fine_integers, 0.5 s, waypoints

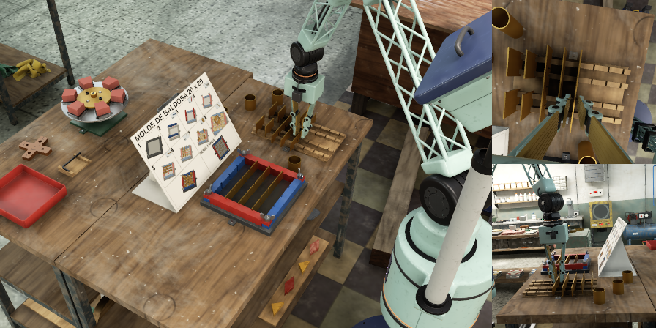R 644 -327 54, 0 0 -100, -100 -1 0, 20. Base. Camera -54 1171 1403, 39 -62 -68, -85 -53 0
64366,-32743,5387,-22320,22096,-6,1999,0,0,0

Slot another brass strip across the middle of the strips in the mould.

64379,-32739,4945,-22323,22100,-2,0,-1,-3,-3
